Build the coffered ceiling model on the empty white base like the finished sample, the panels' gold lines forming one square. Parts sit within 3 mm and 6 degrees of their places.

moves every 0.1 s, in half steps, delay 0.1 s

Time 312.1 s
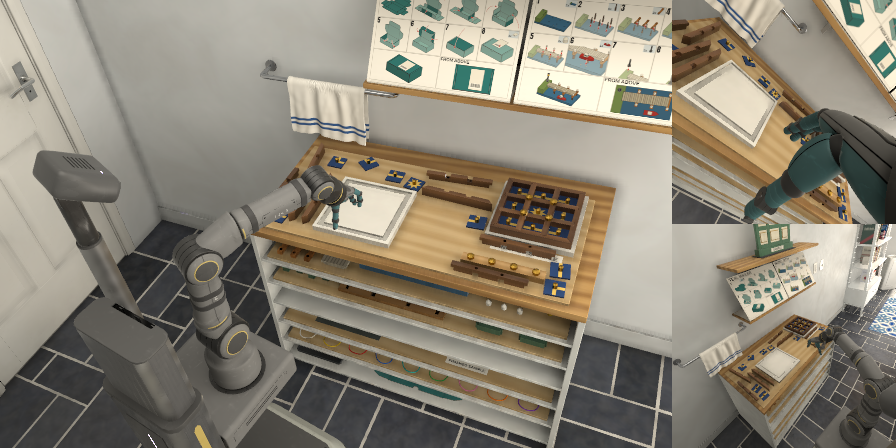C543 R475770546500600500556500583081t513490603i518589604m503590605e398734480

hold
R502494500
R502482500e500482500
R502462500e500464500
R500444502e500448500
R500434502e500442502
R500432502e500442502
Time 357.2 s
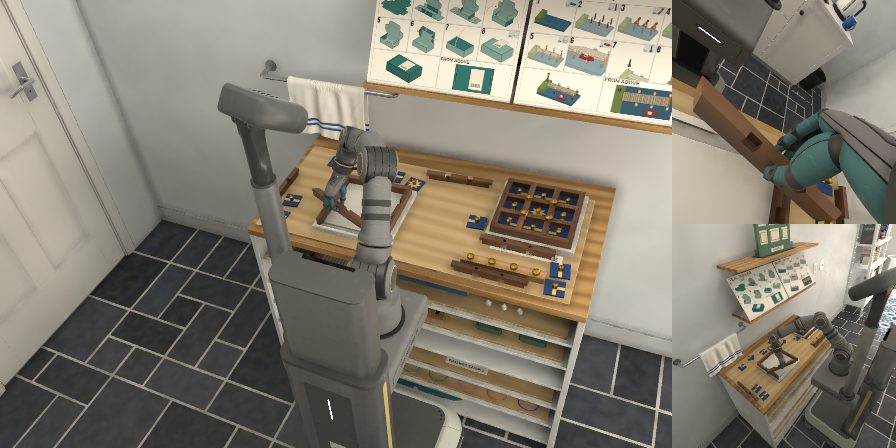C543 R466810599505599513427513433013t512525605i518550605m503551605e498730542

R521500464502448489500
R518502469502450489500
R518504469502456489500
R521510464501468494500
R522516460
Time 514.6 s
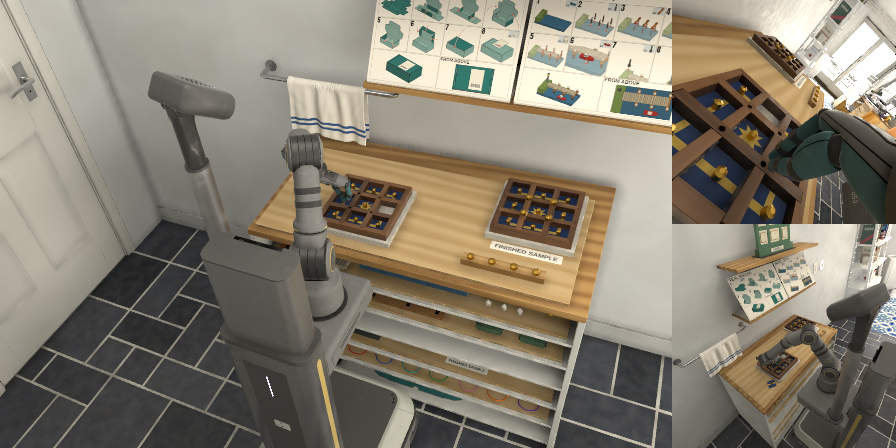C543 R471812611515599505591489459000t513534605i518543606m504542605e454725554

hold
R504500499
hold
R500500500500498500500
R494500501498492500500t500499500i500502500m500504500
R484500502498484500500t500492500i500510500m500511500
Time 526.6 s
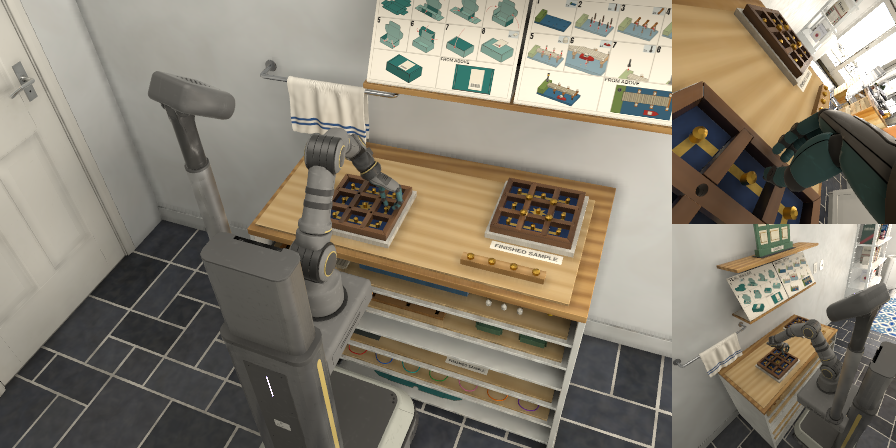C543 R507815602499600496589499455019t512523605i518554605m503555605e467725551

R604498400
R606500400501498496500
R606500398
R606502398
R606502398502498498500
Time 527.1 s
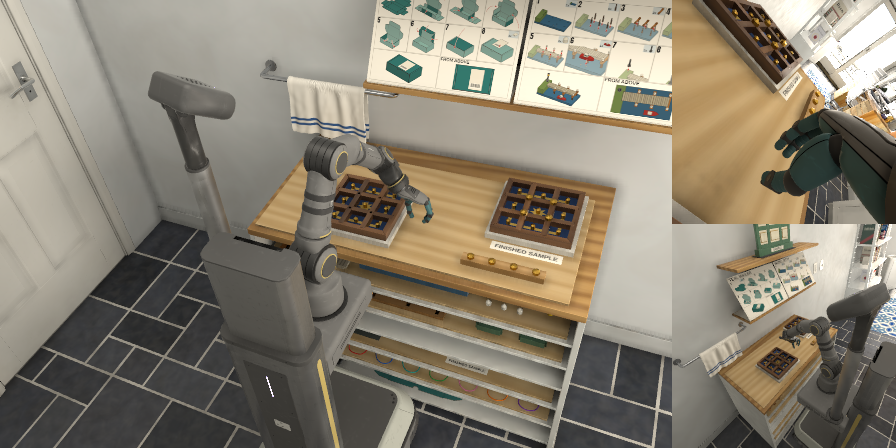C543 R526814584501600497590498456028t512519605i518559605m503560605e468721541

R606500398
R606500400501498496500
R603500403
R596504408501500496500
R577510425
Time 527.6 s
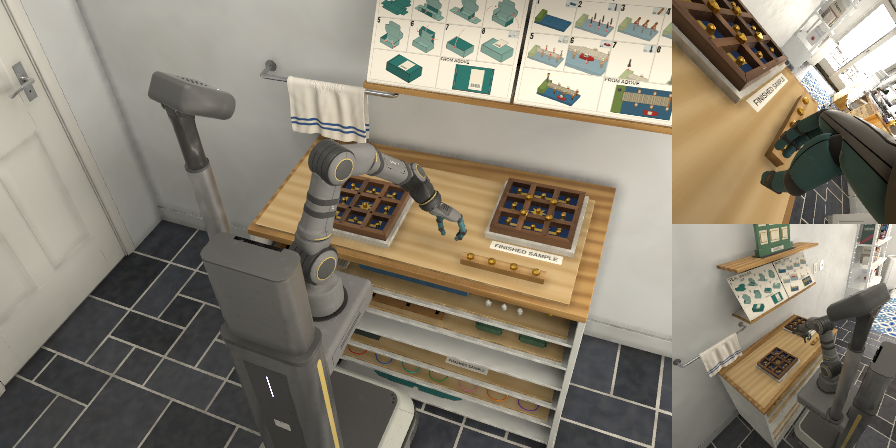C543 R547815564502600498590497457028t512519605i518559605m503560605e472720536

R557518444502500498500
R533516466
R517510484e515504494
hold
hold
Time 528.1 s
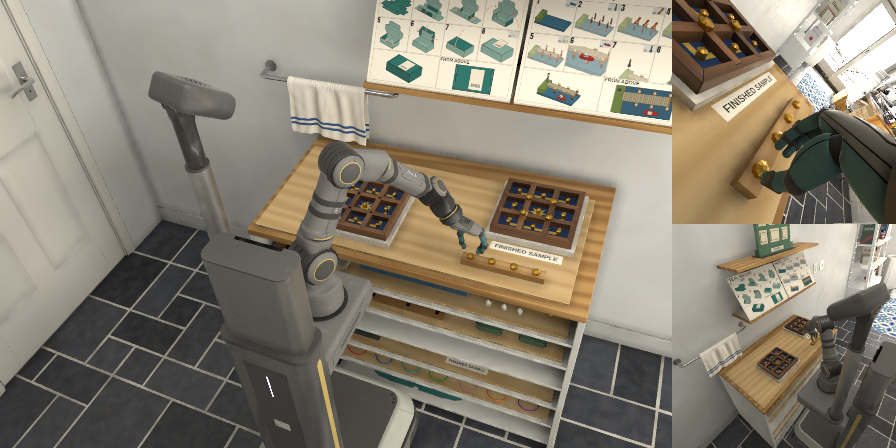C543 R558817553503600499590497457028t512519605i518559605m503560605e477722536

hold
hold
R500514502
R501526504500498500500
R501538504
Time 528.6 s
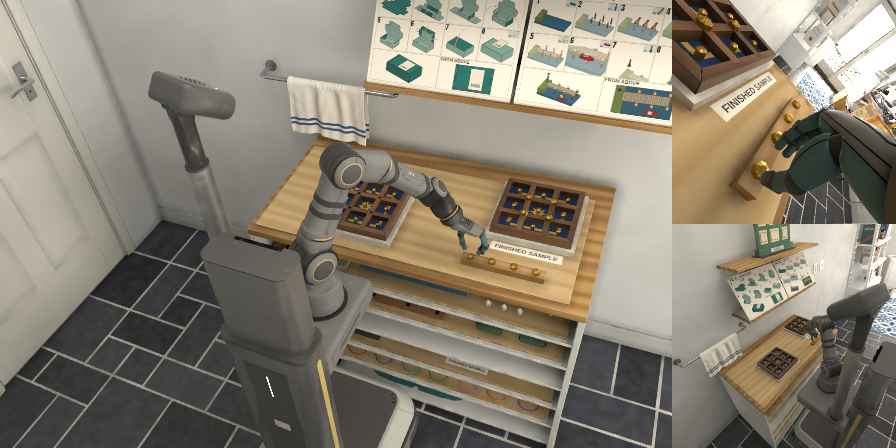C543 R558818553503600499590496457028t512519605i518559605m503560605e478722535

R500540502
R500532502
hold
hold
Rt500504500i500497500m500497500
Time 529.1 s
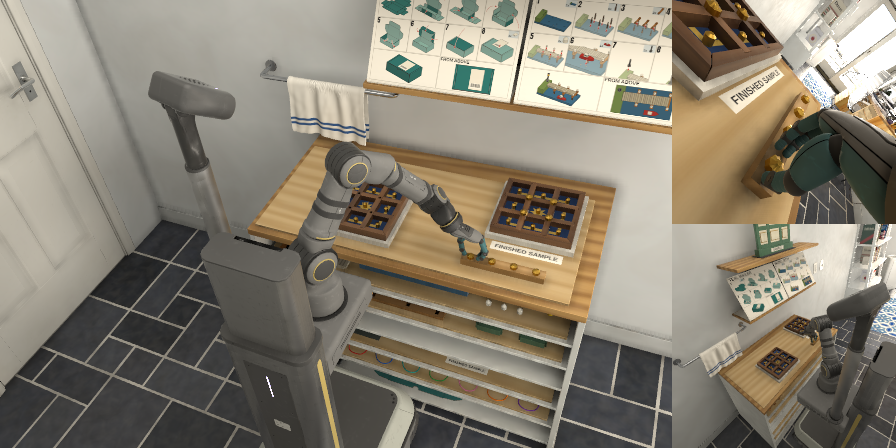C543 R558824553503600499591496458028t512519605i518559605m503560605e480724538

Rt500505500i500495500m500495500
Ri500495500m500495500
Rt501506500i500495500m500495500
Rt501506500i500495500m500495500
Rt501507500i500495500m500495500
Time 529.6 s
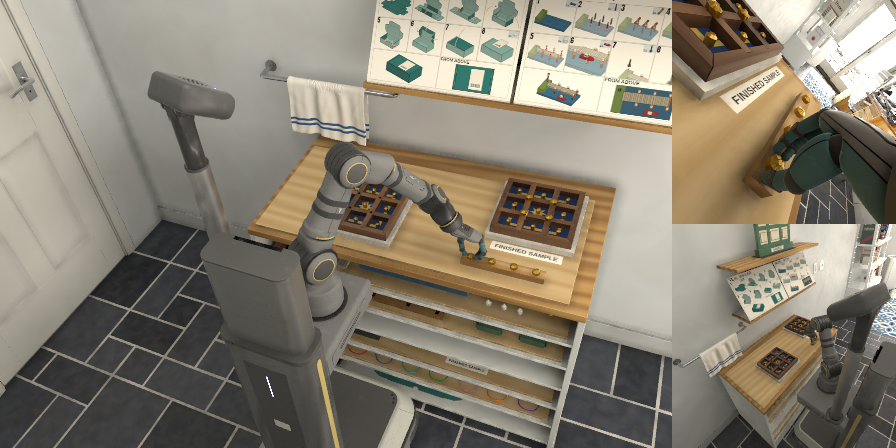C543 R558824554503600499591497458022t512520605i518555605m503555605e480724538

Rt501508499i500495500m500495500
Rt501510499i500494500m500500499
Ri500499500
Rt501507498i500497499m500497499
Rt501508498i499496498
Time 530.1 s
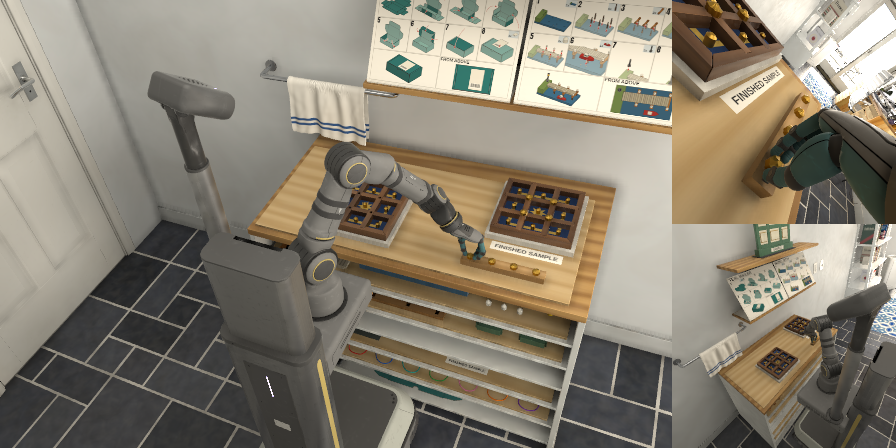C543 R558824554503600499591497458015t512522606i518549606m503551605e480724538

hold
hold
R502496500
R502486500
R500478500
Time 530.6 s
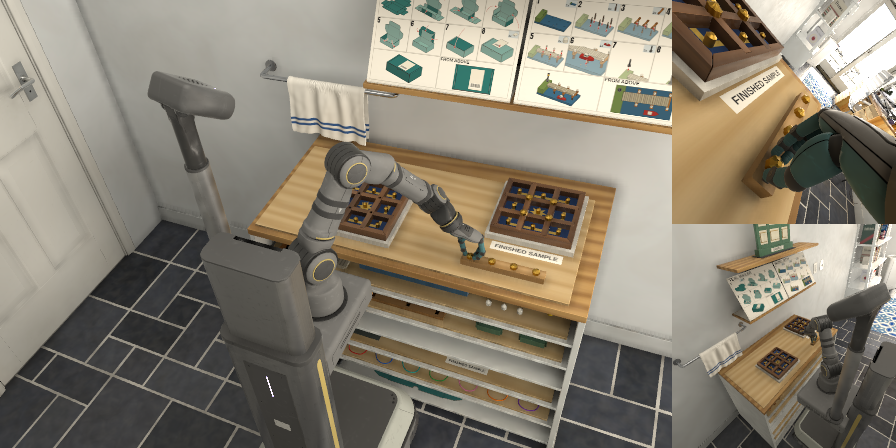C543 R558824554503600499591497458015t512522605i518549606m503550605e480724538

R500468500
R500462500
R498454502
R482448519500500498500
R462446540503500497500
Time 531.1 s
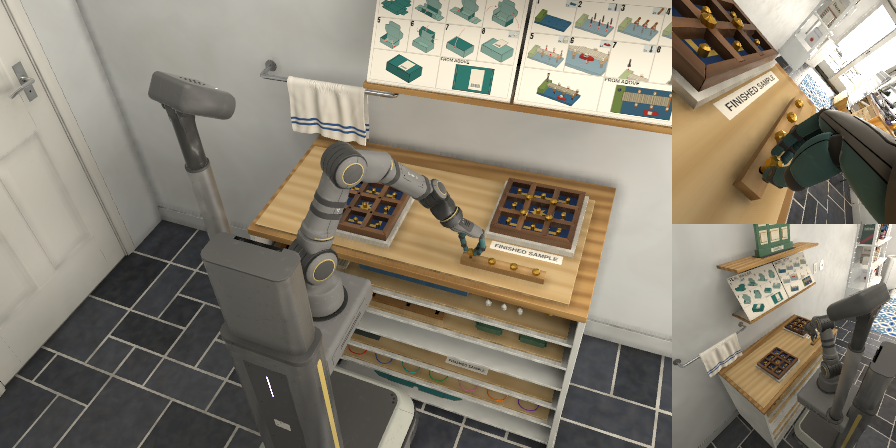C543 R558818553503600499591496458014t512523605i518549606m503550606e478722535

R435458566507500496500
R416472583513500495500
R405488596515500493500
R400494599515500493500
R398498601515500493500
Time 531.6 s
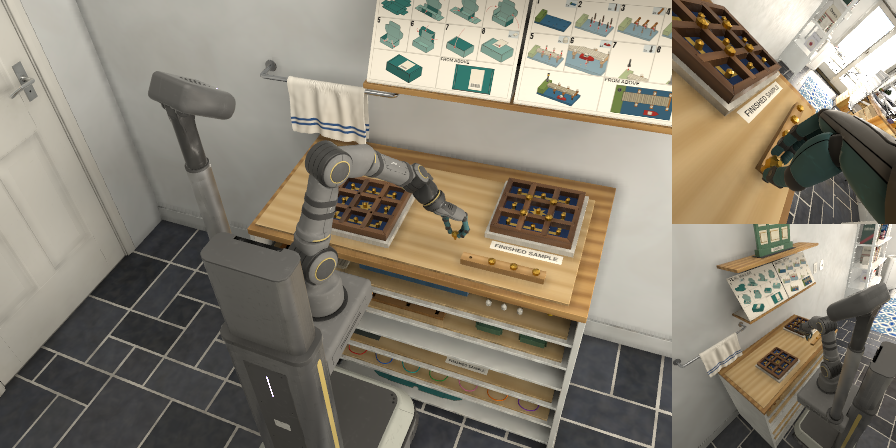C543 R548811563506600503590496458014t512523605i518549606m503550606e469718533

R400498601515500494500
R400500601515500494500
R399500603515500494500
R398500601515500494500
R399498603515500494500t499508498
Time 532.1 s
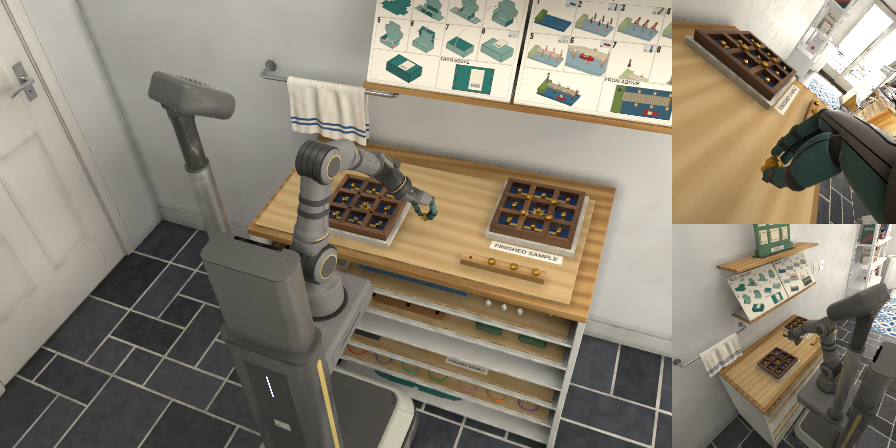C543 R529810583511599513590495457014t512523605i518549606m503550606e464718535

R398498601515500493500
R400500601515500493500
R404502598517498492500
R410504590517498494500
R425510575513498495500
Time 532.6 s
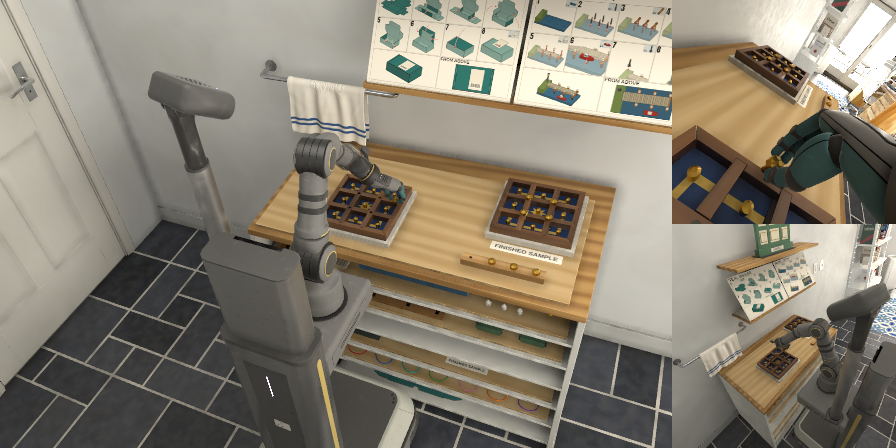C543 R509810604516596522590495456014t511523605i518549606m503551606e461720543

R443516556
R467514534504500499500
hold
R495504505t501507499
hold
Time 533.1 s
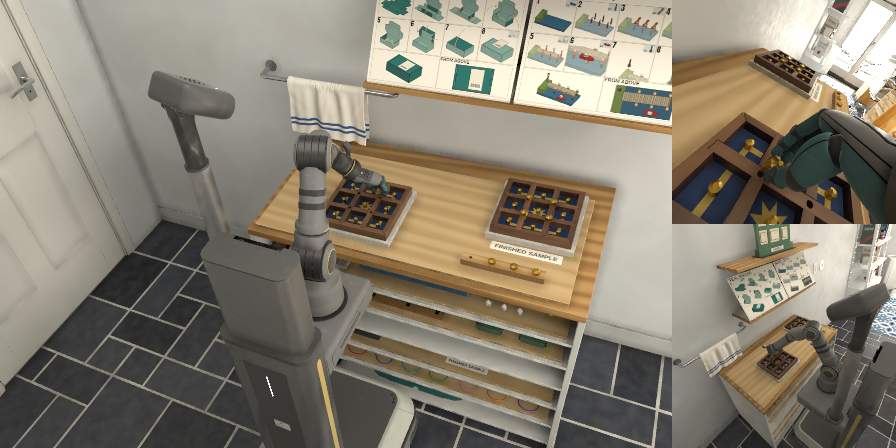C543 R497812617519594529590495457014t511523605i518549606m503551606e460723550

hold
hold
R504502499498500500500
R504506499
R504508499e512506506
R504508499498500500500e509504504
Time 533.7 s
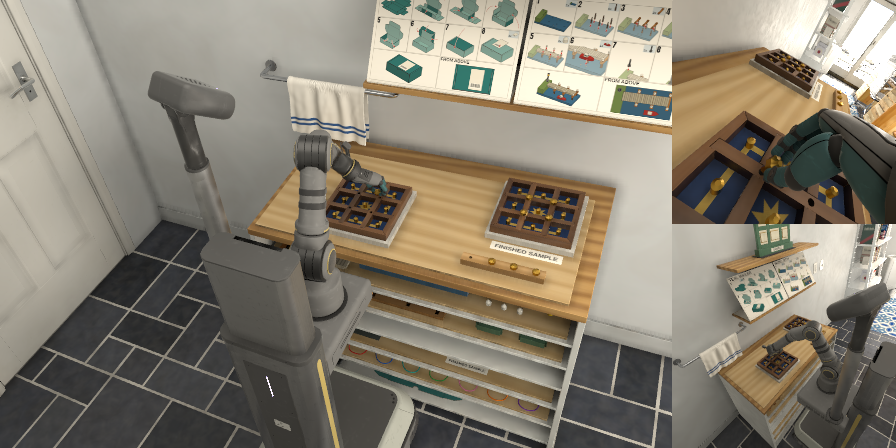C543 R497813617519594529590496457014t511523605i518549606m503551606e460723550

hold
R502504500
hold
R500502498
hold
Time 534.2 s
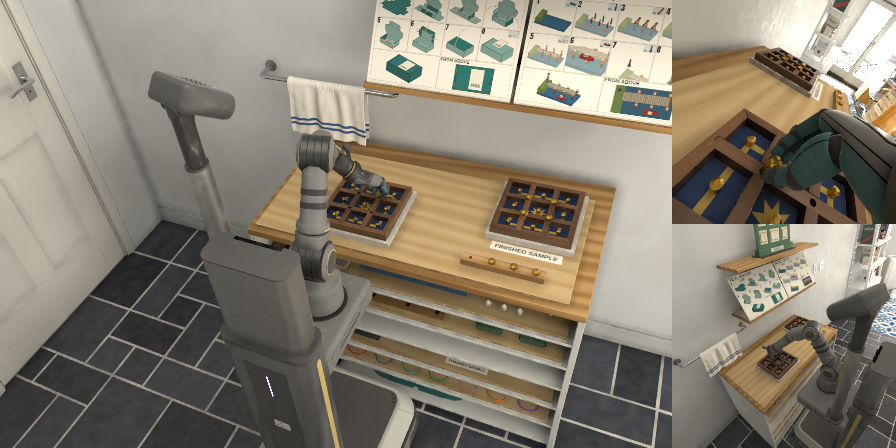C543 R497814617519594528590495457014t511523605i518549606m503551606e462724551

R500500498498500502500
R502500502491500504500
R503500505483500508500
R506500509476500512500t502507498
R507500513473500515500
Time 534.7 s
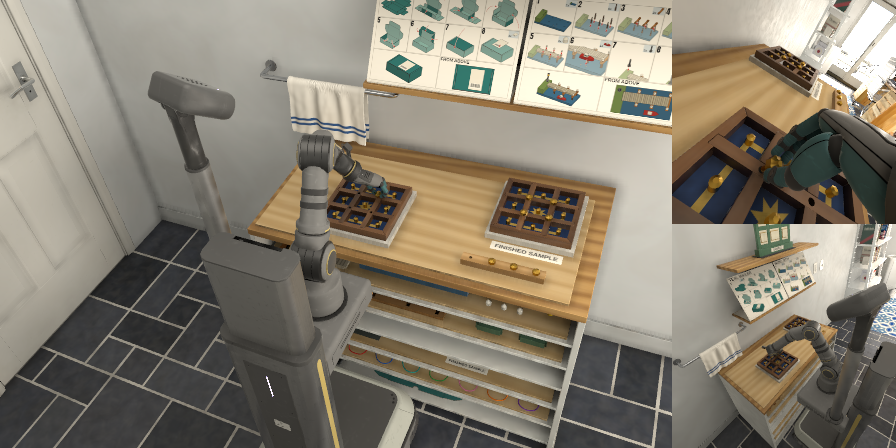C543 R497814617517595525590495457014t511523605i518549606m503551606e462724552

R507502513471500515500
R507504513471500515500
R507506511470500513500
R507506511472500513500
R506510507
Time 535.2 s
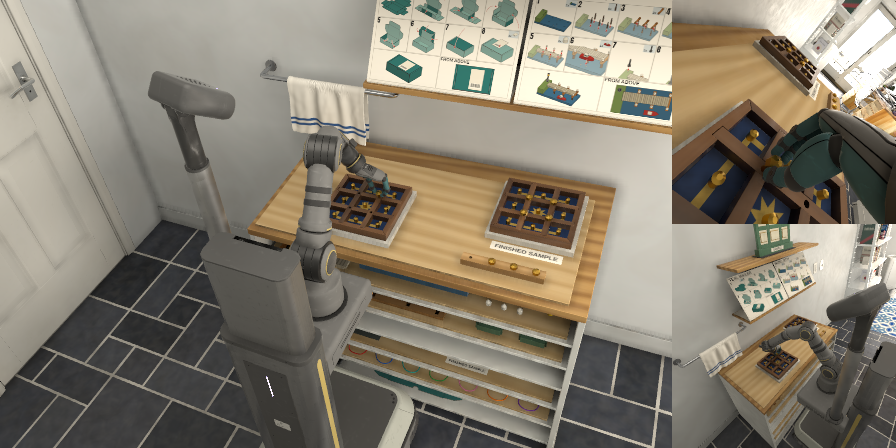C543 R498815618509599508590496457014t513523605i518549606m503550606e465729557

R503514505
R502516502497500503500
R500516502
hold
hold
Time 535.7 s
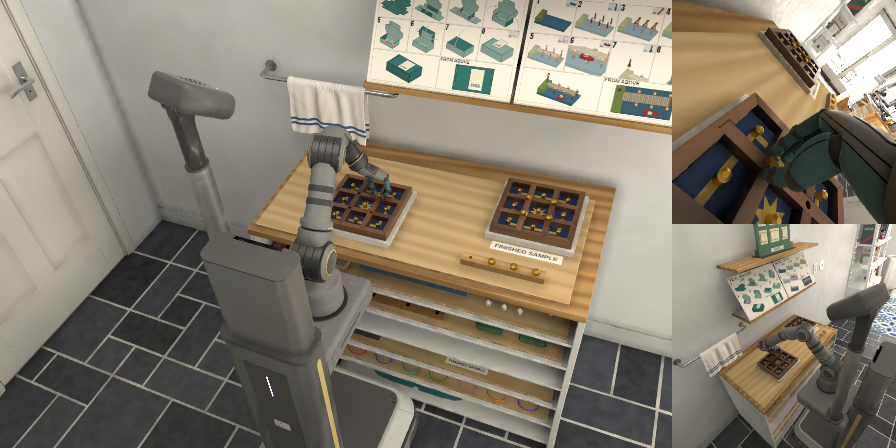C543 R498817619504600497591495458014t513523605i518549606m503550606e467732561

hold
hold
Rt500504499i500498499m500498499
R502498500t500499500i500499500m500499500
Ri500501500m500501500
Rt500499500i500502500m500502500
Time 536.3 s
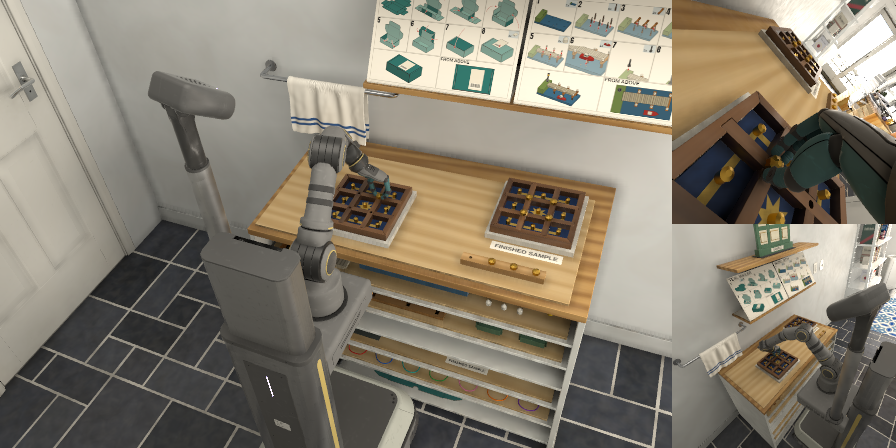C543 R498818619504600497591496458015t512523605i518550606m503550606e467733562

Rt500498500i500503500m500503500
R502494500t500497500i500503500m500503500
R500478498t500495500i500508500m500508500
R505460495t500498500m500506500
R524452478t500500499
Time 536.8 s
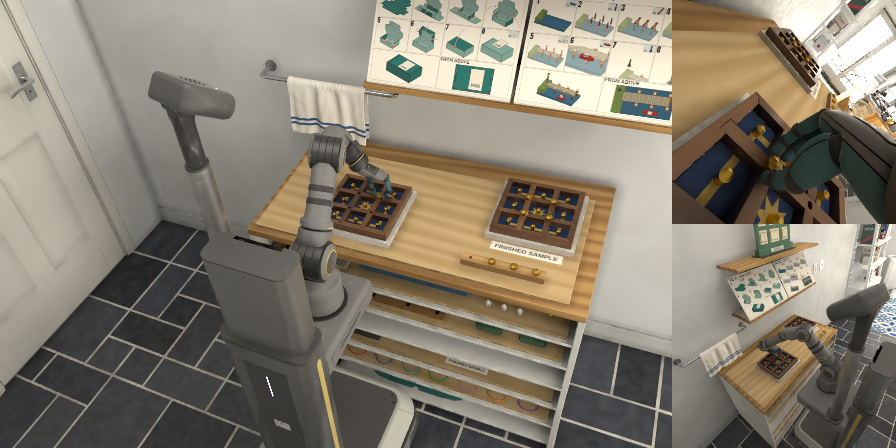C543 R498817619504600497591496458024t512519605i518554606m503555606e467732561

R548454458t500502500i500501500
R577470433t500501500i500501500
R597486414
R609498403
R612504398
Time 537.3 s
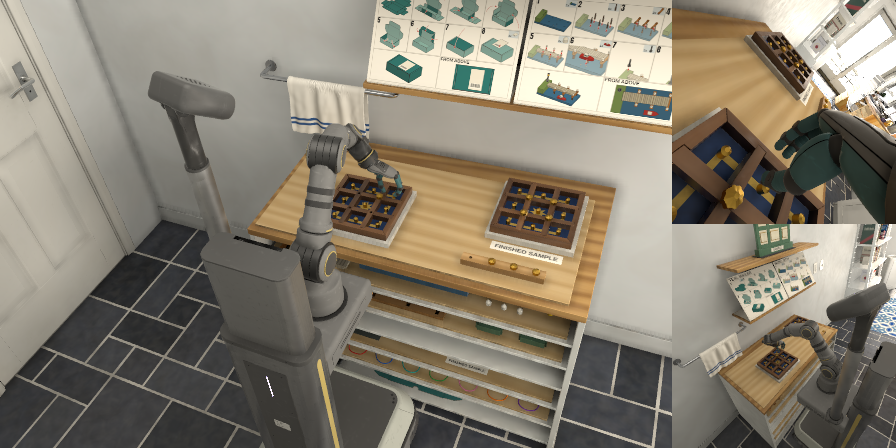C543 R507810611504600498591496458028t512519605i518559606m503559606e468726553

R614506398
R614506398
R614506398e523488458
R614506398
R614506396
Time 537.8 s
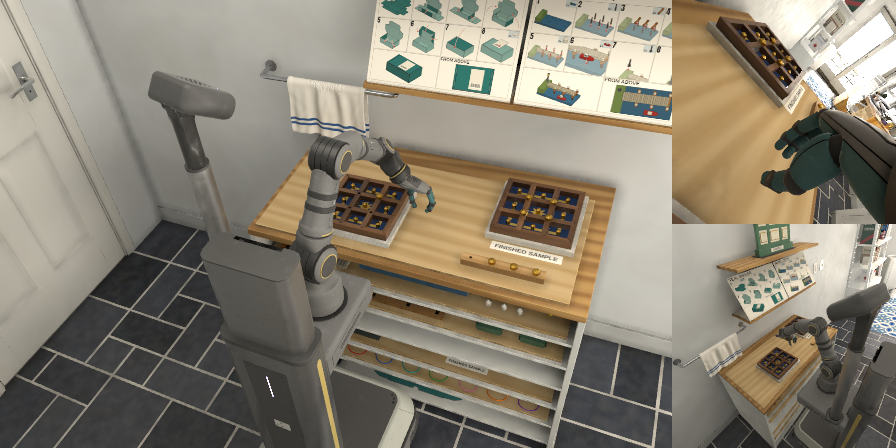C543 R529811591503600498591496458028t512519605i518560606m503559606e471722544

R614506398
R614506398
R614506398
R614506398502500498500
R614506396
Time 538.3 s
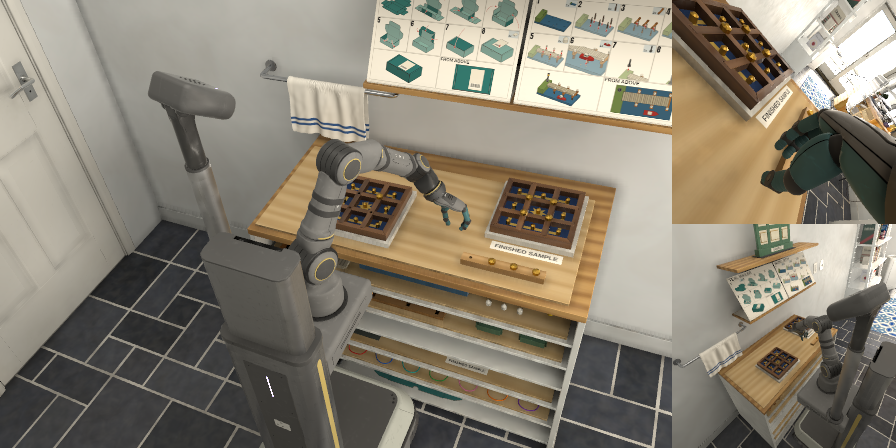C543 R549812573503600497591496458028t512519605i518560606m503559606e476722538

R614506398
R612506398
R609508401
R604508406e559532472
R585516423
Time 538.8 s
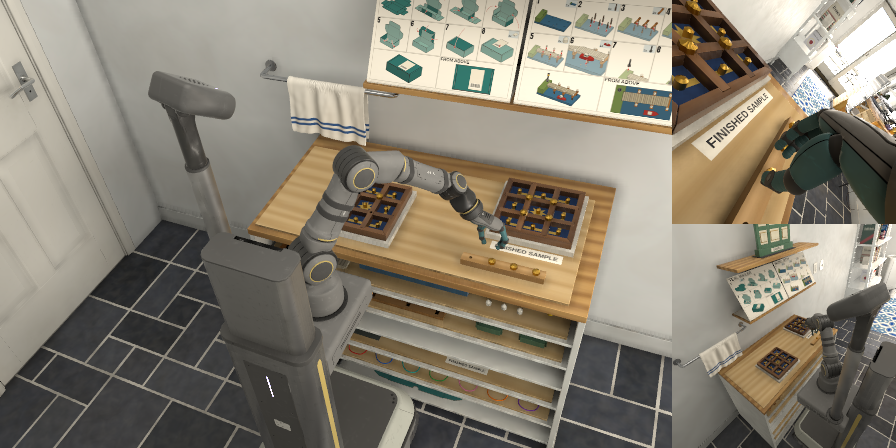C543 R571814554504600498591496458028t512519605i518560606m503559606e486726535

R563520443
R538518467
hold
hold
hold
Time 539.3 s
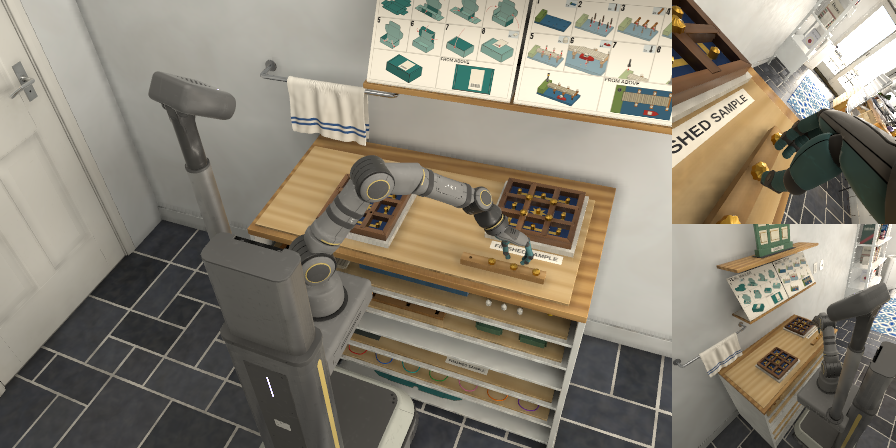C543 R585817540504600498591496458028t512519605i518560606m503559606e494731532

R500500500
hold
R498502500
R497512503
R497526505
R497538505
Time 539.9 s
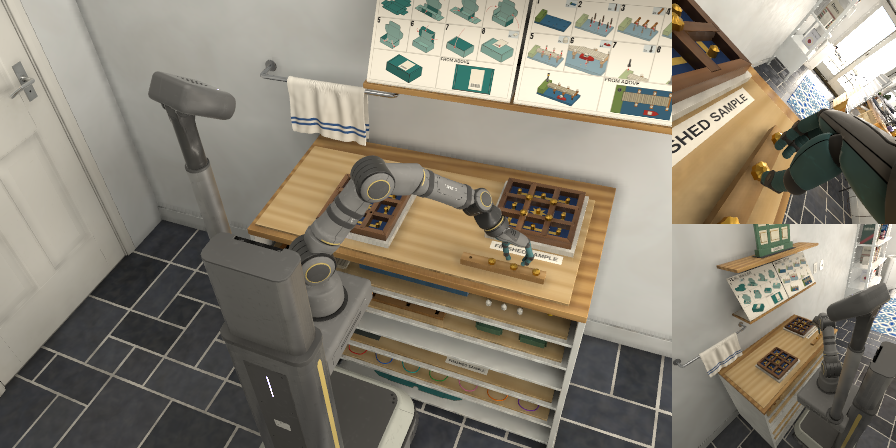C543 R585818540504600498591495458028t512519605i518560606m503559606e494731532

R498540502
R498530500
hold
hold
Rt500504500i500496500m500496500
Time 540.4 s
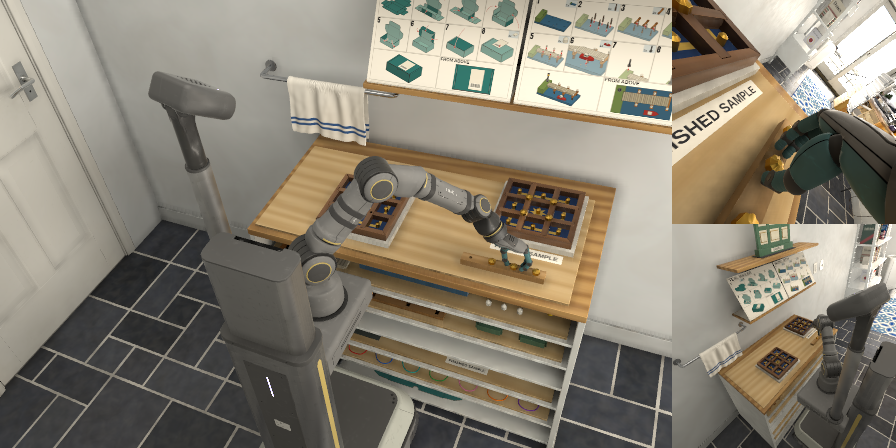C543 R585824541504600498591495458028t512519605i518560606m503559606e496733534

Rt500506500i500494500m500494500
R500504500t500506500i500494500m500494500
Rt500507499i500493499m500493499
Rt500508499i500493499m500493499
R502504500500500500500t500508499i500494500m500494500
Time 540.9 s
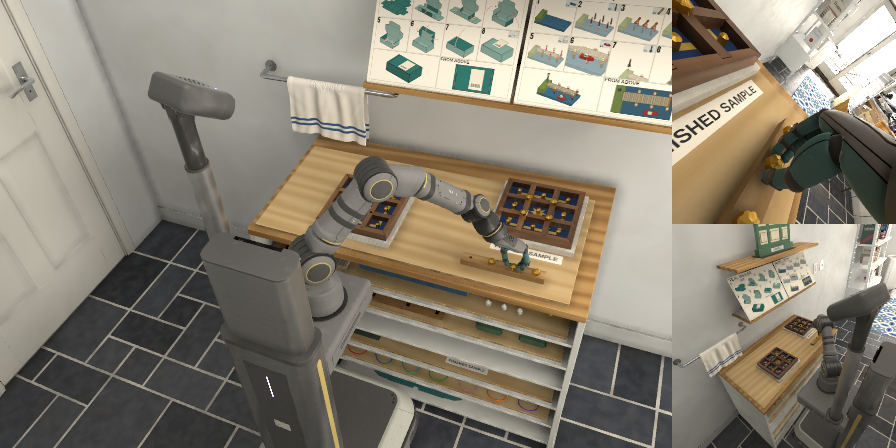C543 R585824541504600498591496458017t512522605i518552605m503552606e496733534

Rt500504499i500501500m501499499
Rt501507498i500498499m501498498
hold
Rm500498499
hold
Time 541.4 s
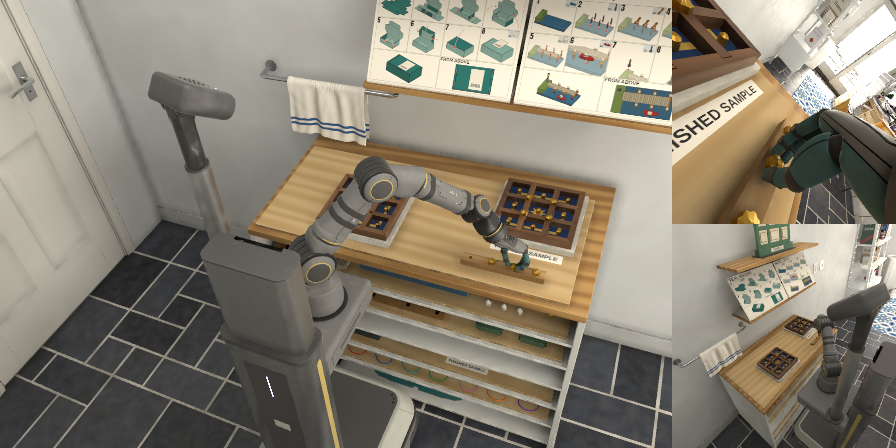C543 R585824541504600499591496458015t512523605i518550605m503551605e496733534

hold
R502494500
R502484500
R502474500
R498466500
R497456503
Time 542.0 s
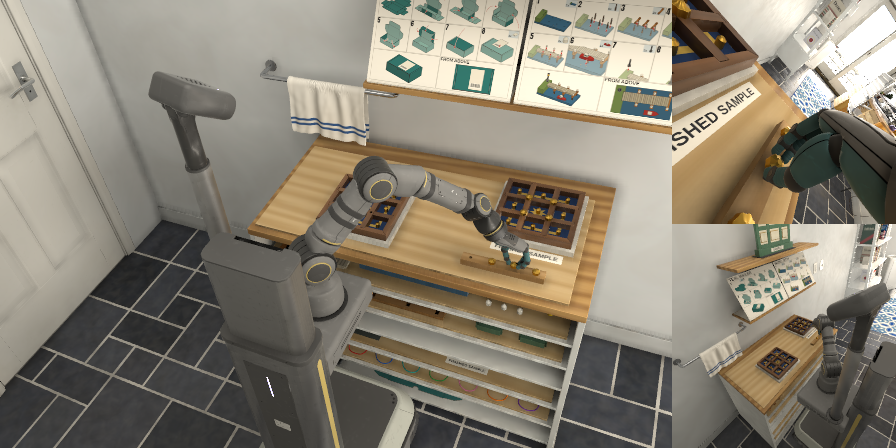C543 R585822541504600498591496458015t513524605i518550605m503551605e495733533

R490448509
R464452529504500499500
R432462554506500499500
R402474576509500496500
R387484588509500496500
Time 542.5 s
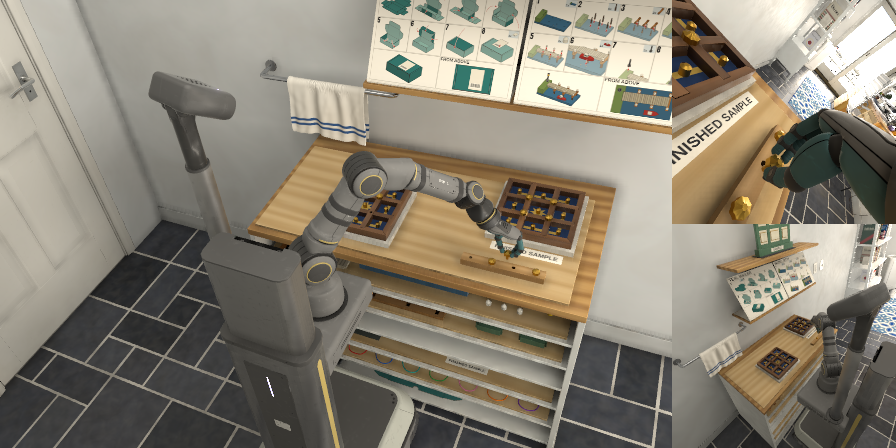C543 R581814544505600500591496458015t513524605i518551605m503551605e489728532

R382490593509500496500e429464504
R380494595509500496500
R378494596511500495500
R378494596511500495500
R378494596511500495500
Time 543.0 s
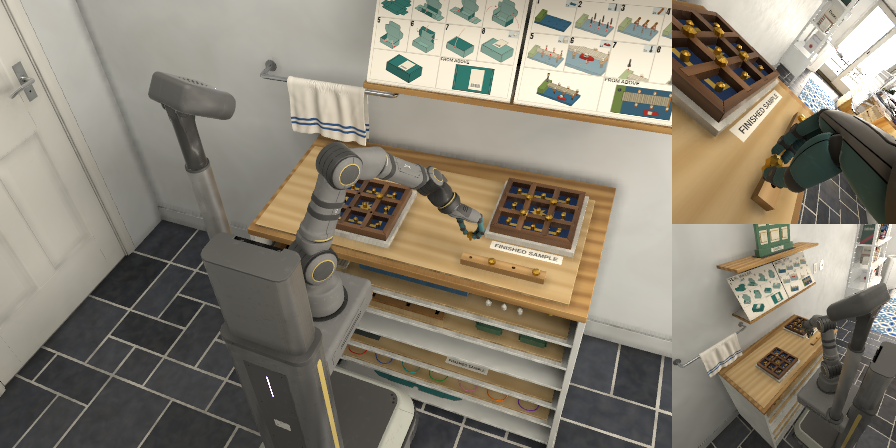C543 R556811564509599507590495458015t513524605i518551605m503551605e476721534

R378494594510500498500
R378494596510500498500
R378494594510500498500
R380494595511500495500
R380494593511500495500
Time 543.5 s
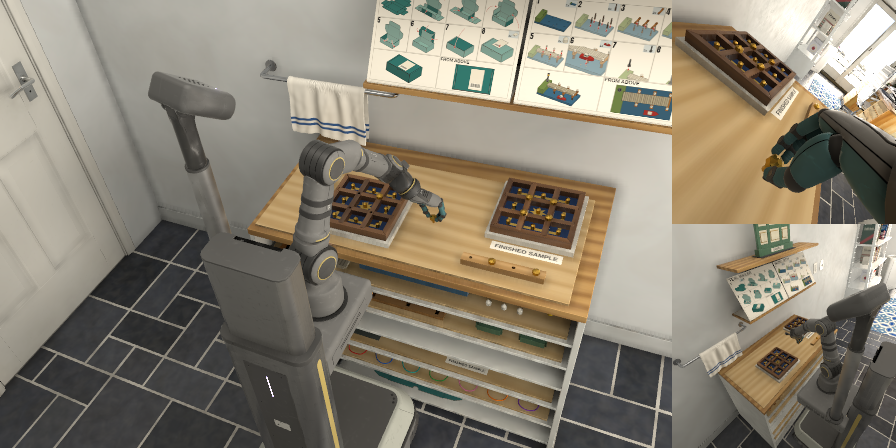C543 R532810583512598514590496457015t513524605i518551605m503551605e466718534

R378494596511500495500
R378494596511500495500
R378494596509500496500
R378494596509500496500t500505499
R378494596512500497500
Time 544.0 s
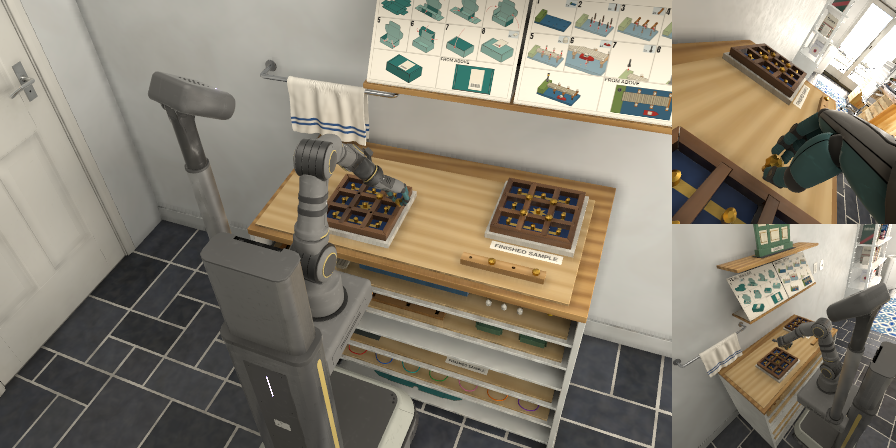C543 R509809602515597521590495457015t513524605i518551605m503551605e462719539

R380494593511500495500
R383496590511500495500e493524559
R390502585511500495500
R415518567
R441530546
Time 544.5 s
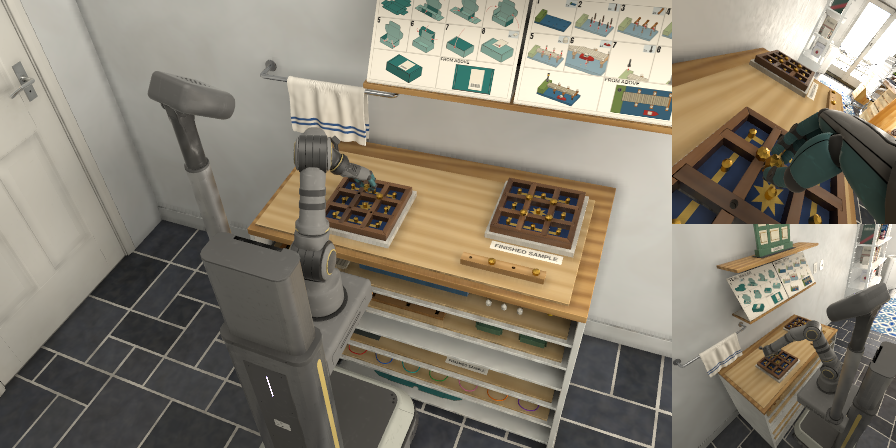C543 R486808620519594528590495456015t513524605i518551605m503551605e460723549

R469530526
hold
hold
R500502500
hold
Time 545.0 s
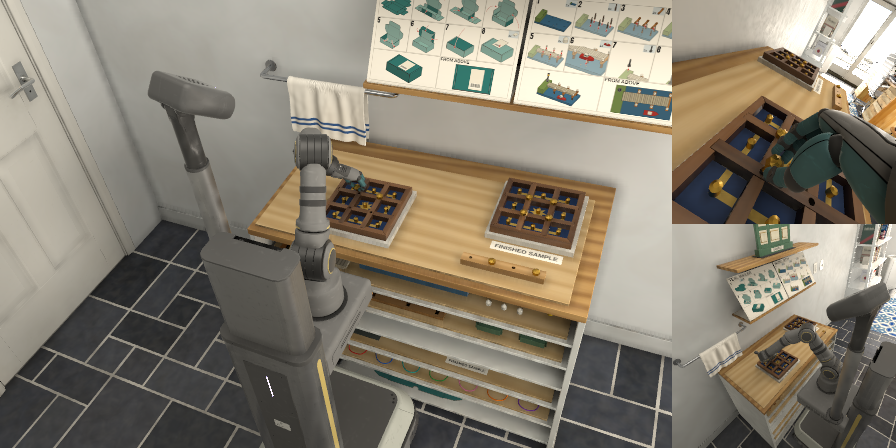C543 R481812624519594529590496456015t513524605i518551605m503551605e459727556

hold
R502502498502500500500
R502506498
R502508498
R502508498
R502506500
R502504500
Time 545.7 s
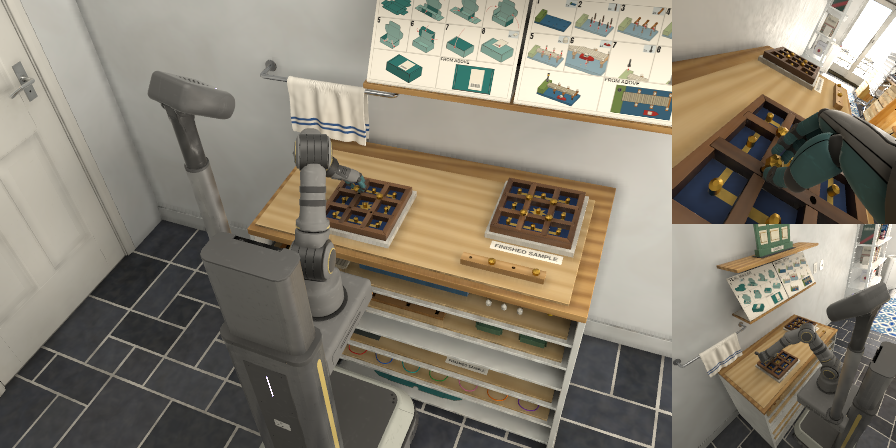C543 R480814624519593530590496456015t513524605i518551605m503551605e459727556

R502502500
R502502498
hold
hold
R502500500491500504500
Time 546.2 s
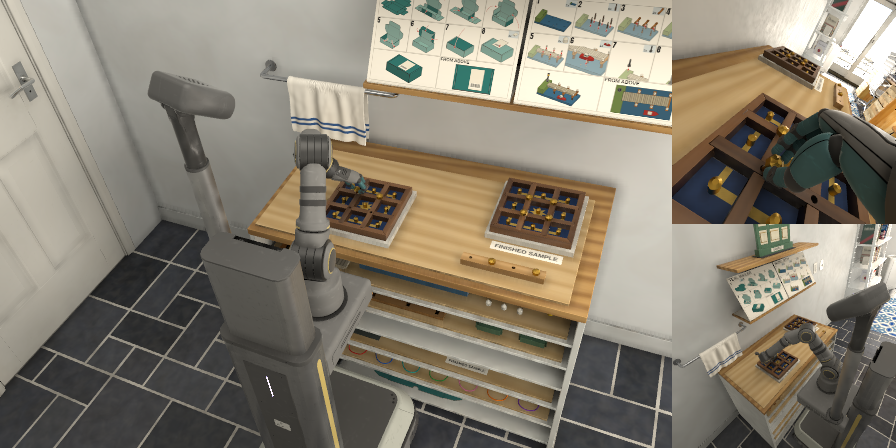C543 R480814624519593530590496456015t513524605i518551605m503551605e459727557

R503500505483500508500
R506500509476500512500
R507500511472500513500
R507502511470500513500
R507504511470500513500
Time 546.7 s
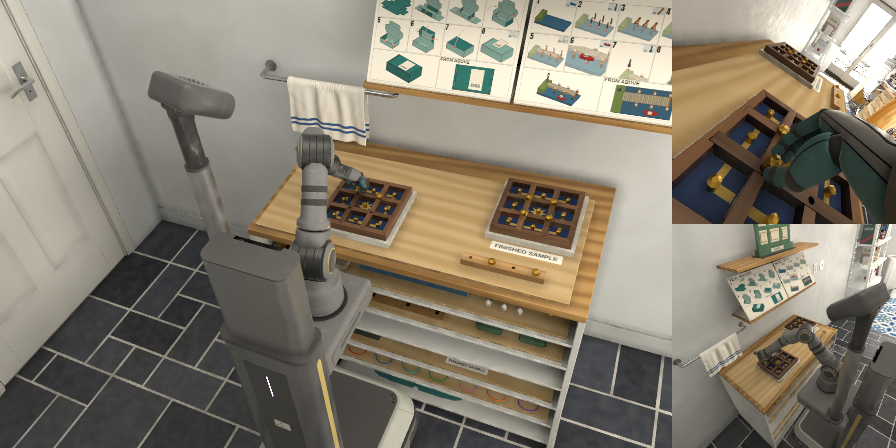C543 R481815625515597520590495457015t513524605i518551605m503551605e461729559

R507504511471500515500
R507506511472500513500
R506508507480500511500
R503514505
R502514502
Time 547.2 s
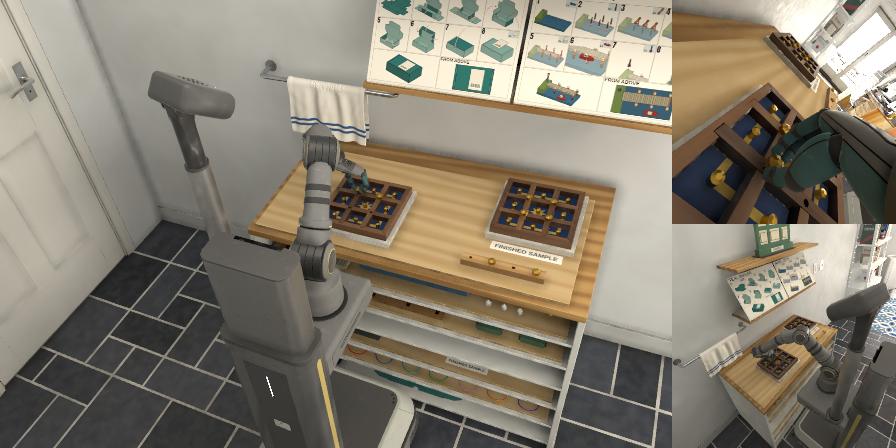C543 R482816626506600501590495457015t513524605i518551605m503551605e463735565

R502514500
R502510500
hold
hold
hold
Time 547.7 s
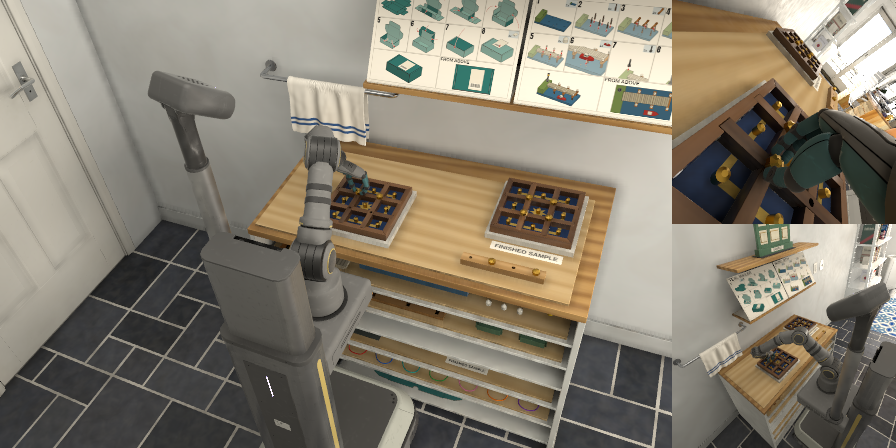C543 R482818626505600499590495457015t513524605i518551605m503551605e464736566

hold
Rt500502500i500498500m500499500
R500498500t501500500i500499500m500499500
Rt500499500i500501500m500501500
Rt500498500i500502500m500502500
Rt500498500i500503500m500503500
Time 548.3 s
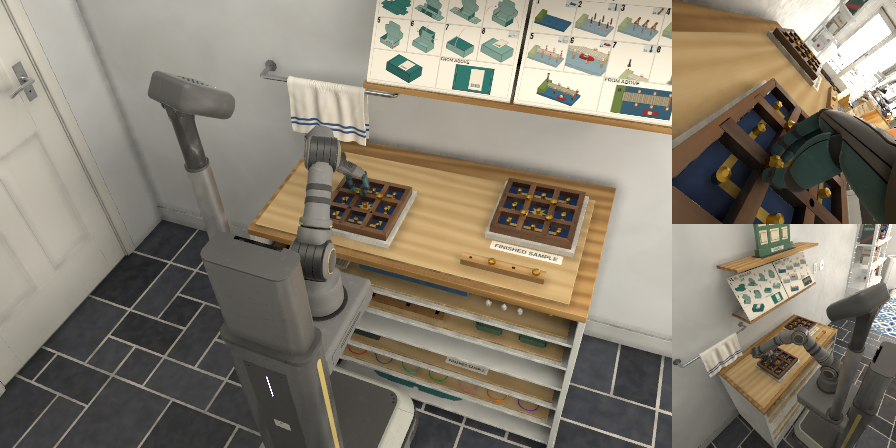C543 R482818626505600499590495457017t513522605i518551606m503552606e464736566

R502494500t500497500i500503500m500503500
R502478500t500497500i500507500m500506500
R505460497t500499500
R523452482
R547452463i499501500
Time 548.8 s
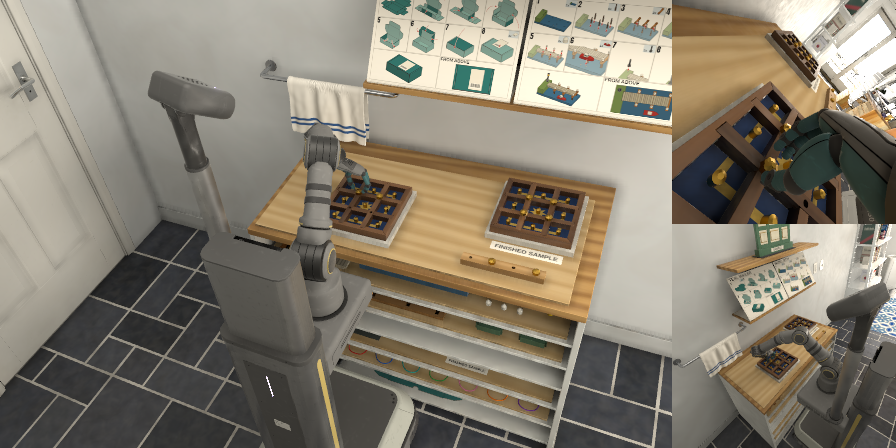C543 R482815626505600499590495458027t513519605i518559606m503558606e463735566

R576468439i499501500m500501500
R599484424e526458436
R611496413
R617502410
R618504407
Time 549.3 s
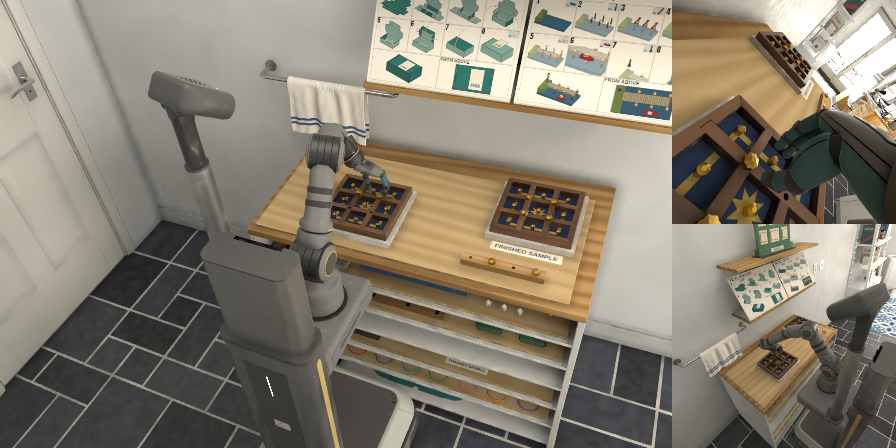C543 R498810614505600500590496458028t513519605i517560606m503559606e467728555

R618504407
R618504407
R618504407
R618504407
R616504408
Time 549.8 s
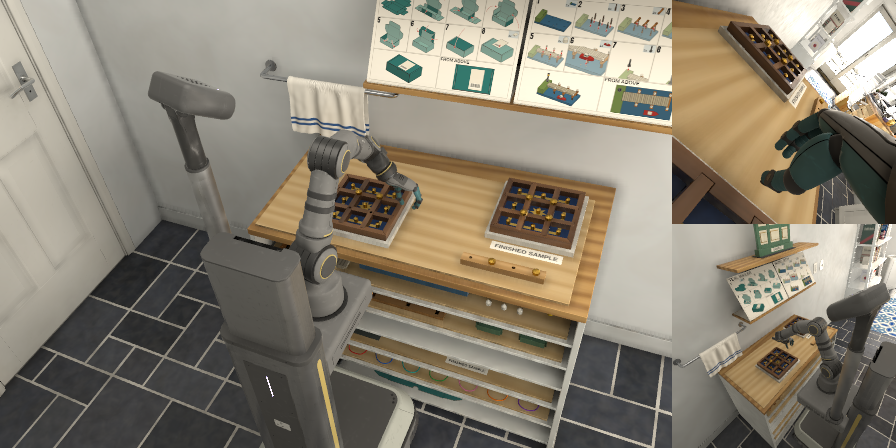C543 R521811596505600499590496458028t513519605i517560606m503559606e469722545

R616504408
R616504408
R618506407
R618504407498500500500
R618504407e543510480
